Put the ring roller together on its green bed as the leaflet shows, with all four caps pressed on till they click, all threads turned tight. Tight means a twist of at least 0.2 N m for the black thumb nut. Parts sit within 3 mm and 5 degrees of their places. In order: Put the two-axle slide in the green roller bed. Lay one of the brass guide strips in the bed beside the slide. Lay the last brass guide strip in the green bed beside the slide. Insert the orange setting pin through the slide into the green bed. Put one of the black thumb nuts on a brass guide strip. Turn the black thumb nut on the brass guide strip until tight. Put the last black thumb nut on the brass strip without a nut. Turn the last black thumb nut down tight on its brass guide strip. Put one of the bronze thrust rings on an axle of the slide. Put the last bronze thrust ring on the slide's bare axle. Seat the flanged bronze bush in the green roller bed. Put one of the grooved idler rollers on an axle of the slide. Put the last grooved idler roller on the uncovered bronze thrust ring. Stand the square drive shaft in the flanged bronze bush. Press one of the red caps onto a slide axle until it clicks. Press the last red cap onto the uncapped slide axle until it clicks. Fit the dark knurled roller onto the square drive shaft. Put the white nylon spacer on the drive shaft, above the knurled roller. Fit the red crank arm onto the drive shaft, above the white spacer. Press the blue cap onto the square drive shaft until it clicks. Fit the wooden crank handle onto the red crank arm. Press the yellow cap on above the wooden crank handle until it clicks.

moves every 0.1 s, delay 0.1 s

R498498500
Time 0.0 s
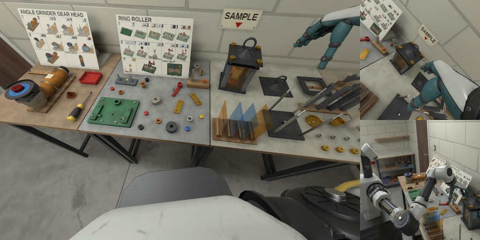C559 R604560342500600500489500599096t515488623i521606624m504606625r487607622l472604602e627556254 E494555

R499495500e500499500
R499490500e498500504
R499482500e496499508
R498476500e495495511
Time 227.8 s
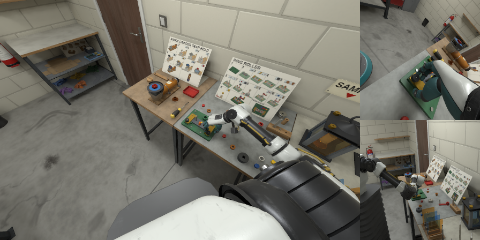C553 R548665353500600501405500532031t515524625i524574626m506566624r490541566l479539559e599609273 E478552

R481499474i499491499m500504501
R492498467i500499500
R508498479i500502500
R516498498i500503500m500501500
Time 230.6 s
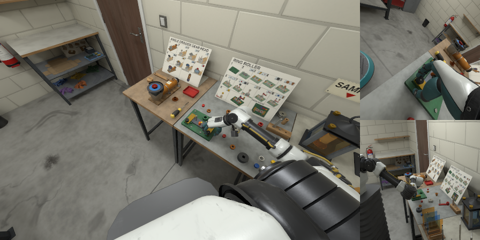C552 R549665349499600501405499531039t515524625i526578626m507577626r490541566l479539559e603606271 E478552

R493500518i497491499m499486497
R484500499i498488499m500498500
R481499475i499492499m500503501
R491498467i500499500m501505501
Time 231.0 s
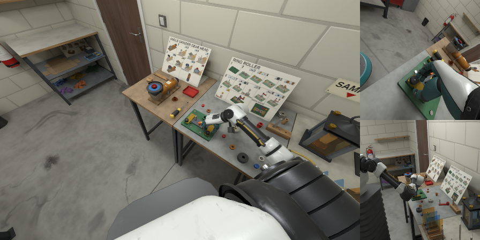C553 R543666347500600500405500532029t515524625i523567625m506568625r490541566l479539559e598611270 E478552

R508498479i500502500
R517498498
R515500512
R511500520m498492499
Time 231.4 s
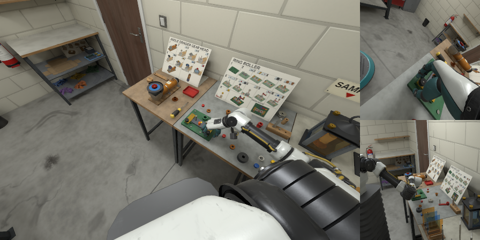C552 R548665346500600501405499531036t515524625i523569625m509580627r490541566l479539559e605604269 E478552

R509500524m497487498
R503500522m498484497
R493500518i498491499m499487497
R485500500i498488499m500498500
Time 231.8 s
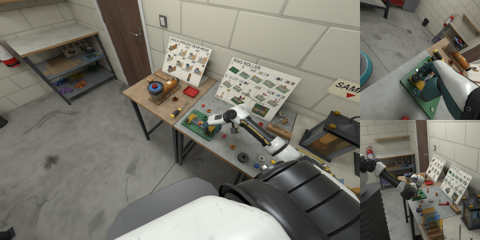C553 R548665353500600501405500532031t515524625i524574626m506566624r490541566l479539559e599609273 E478552

R481499475i499492499m500503501
R491498467i500499500m501505501
R508497478i500502500
R516498498
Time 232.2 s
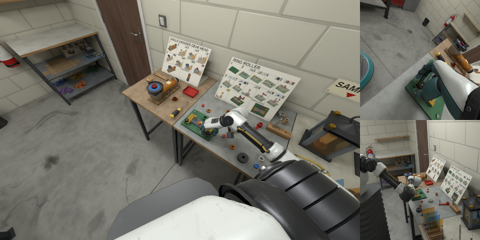C552 R546665344500600501405500532033t515524625i524569625m507575626r490541566l479539559e603606268 E478552

R515500512
R511500520i500501500m499492498
R510500524m497488497
R503500523m497484497
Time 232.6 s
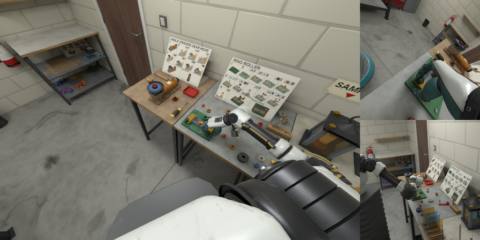C552 R549665350499600500405499531038t515524625i528576626m507578627r490541566l479539559e604606272 E478552

R493500523i497496500m498483496
R488501510i496490499
R487500493i498492499m500501501
R491499485i499499500m501505502
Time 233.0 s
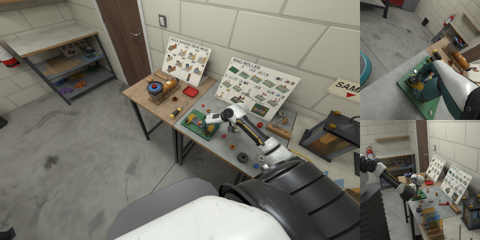C553 R545666351500600500405500532028t515524625i523569625m505565624r490541566l479539559e596611271 E478552

R495498489i500501500m501505502
hold
hold
Rm500501500
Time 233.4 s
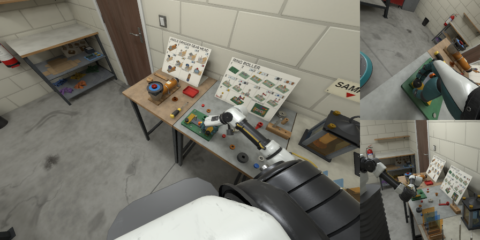C552 R544666350500600501405500532030t515524625i523569625m506569626r490541566l479539559e598611271 E478552

hold
Rt500502500i500499500m500498500
Rt500506500i500496500m500494500
Ri500496500
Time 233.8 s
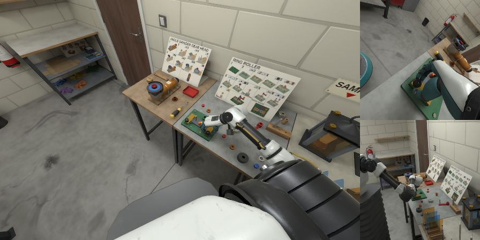C553 R544666350500600501405500532024t515528625i523567625m506566626r490541566l479539559e597611270 E478552

Rt500505500i500495500m500494500
Rt500505500i500495500m500494500
Rt500502499i500499500m500498499
Rt501513496i499495498m500494497r500500499l500500499
Rt502524491i499490496m499489494r500500497l500500497
Rt503530488i498487495m499486493
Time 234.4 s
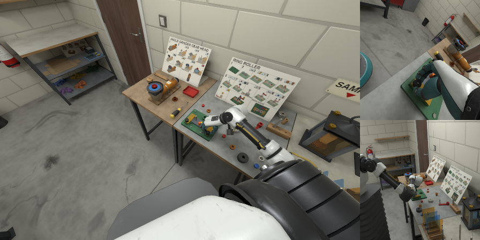C553 R544666350500600501405500532019t515530624i523564625m507563626r490541565l479539559e598611270 E478552

R498498500500506500500r500500497l501500497
R497499500500516500500i498487496m499486494r500500497
R497499500501523500500l501501498
R498498500501526500500m500486494r500500497l500500498
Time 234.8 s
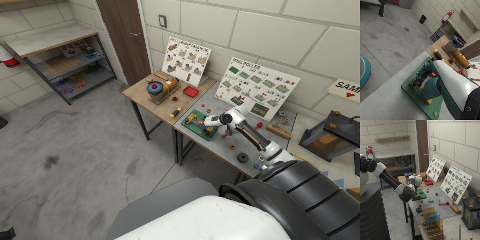C552 R544666350500600501412500548017t512531624i524563625m505563625r490540561l479540555e598612267 E478552

R498498501501522500500
R498499501500516500500t509529488r500501497l500500498
R499499501500511500500
R499499501500509500500
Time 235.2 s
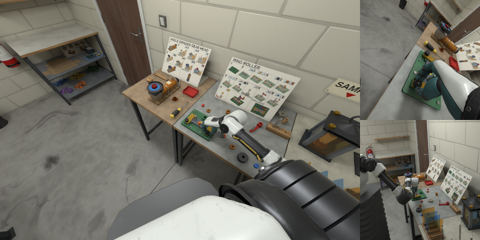C552 R544666350500600501425500566016t510531624i524562625m507563625r490541558l479540553e597614262 E478552

R498498500500509500500t512529488r499501498l500501499
R498498500500509499500
R498499500500510499500
R498499500500510500500t514529488i497488495m498485493r500501499l500501499
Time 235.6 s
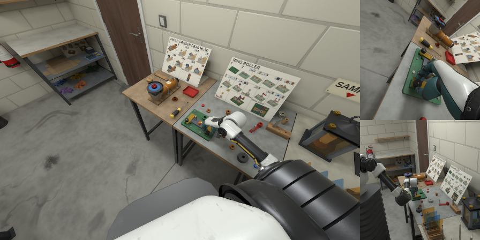C553 R544666350501600501434500575015t509532624i525562625m507562625r490542556l478541551e594617260 E478552

R498498500500511500500
R499499500500497500500t516529488i497487496
hold
hold
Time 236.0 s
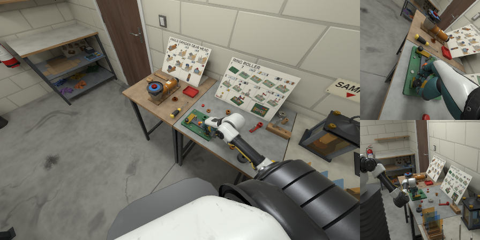C552 R544666350500600501436500577015t510532624i524563625m505561625r490543556l478542551e595617260 E478552

Rt515529488i497486495m501488495
hold
R497499499500503499500t515531486i496484494m500487494
R497499499500507500500
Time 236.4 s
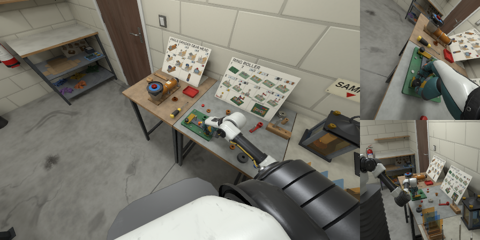C553 R544666350501600501436500577015t512532624i524563625m506561625r490543556l478542551e594617259 E478552

R497499499500510500500
R498499499500512500500t516532486
R498499499500511500500
R497499499500509500500
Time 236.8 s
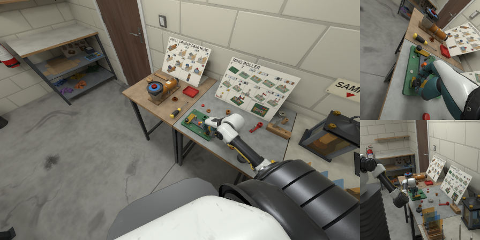C553 R544666350501600501447499585016t512531624i523564625m506561625r490543556l478542551e591620257 E478552

R497499499499507500500
Rt517532485
hold
hold
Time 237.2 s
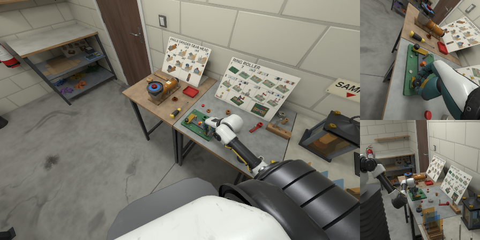C553 R544666350501600501451500587016t512531624i523564625m506561625r490543556l478542551e590621256 E478552

Rt512520493i498490497m500492497
R497498499t502503499i500498499m500499499
R497497499t500498500i500502500m500502500
R498496499t501497500i500504500m500503500
R498490500t502492500i500508500m500507500r500499502l500499501
R499482501t504487500i500511500m500514500r500497503
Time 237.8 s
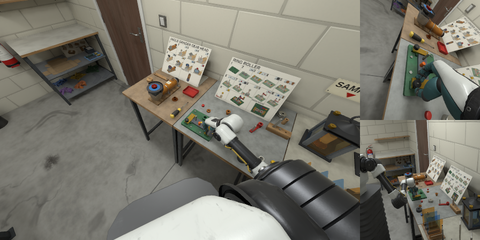C553 R544664350500600500452500588026t511526624i523568625m506565625r490542556l478541551e590621256 E478552

R500468506500502500500t503490500i500507500m500511500r500498505l500499504
R502459514500506500500t502496500m500505500l501499503
R506464533500512500500r500500503l501499506
R510478551500517500500r500500502l500500503
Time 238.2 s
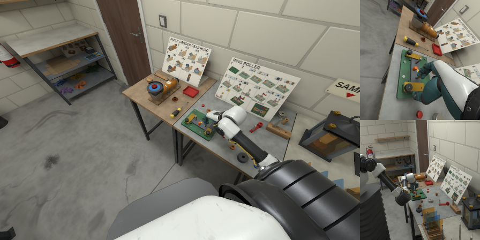C552 R545651356500600501459499591043t514517624i523575625m506576625r490540561l478540555e595616265 E478552

R511498561500519500500t501501500r500500502l500500503
R512513562500520499500r500500502
R513523560500523499500r500500502
R513527557500526499500r500500502l501500501
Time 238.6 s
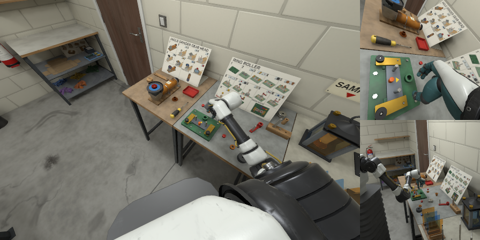C553 R551654380500600500486500599042t515518624i523575625m506575625r490540564l478540558e574623280 E478552

R509531550500523499500r500500502
R506534544501518499500
R503531534501512499500
R501524524
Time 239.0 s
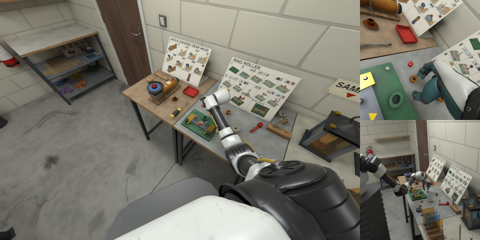C553 R554668399500600499514501599042t515518624i523575625m506575625r490540566l479540559e557621294 E478552

R499514513
hold
R499500500
hold
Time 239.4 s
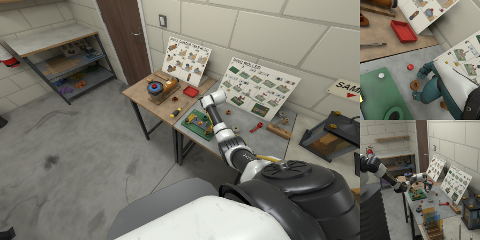C553 R554671402500600499514501599042t515518624i523575625m506575625r490540566l479540559e553619298 E478552

hold
R500503497t500504500i500496500m500495500
R500508496501500500500
R500509496t500504500i500496500m500495500
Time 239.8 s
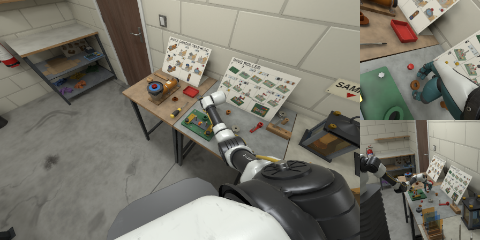C553 R554674401500600500514500599035t515521624i523572625m506571625r490540566l479540559e553620297 E478552

R500505498t500503500i500496500m500495500
Rt500503500i500496500m500495500
R499499499t500503500i500496500m500495500
Rt500503500i500496500m500495500
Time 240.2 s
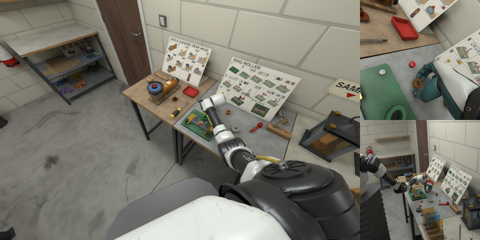C553 R554675401500600500514500599027t515524624i523568625m506566625r490540566l479540559e553620297 E478552

Rt500504500i500496500m500495500
Rt500499500i500495500m501500500
Rt500503500i500499500m500498499
R500496499t501511498i499497499m500495498r500500498l500500499
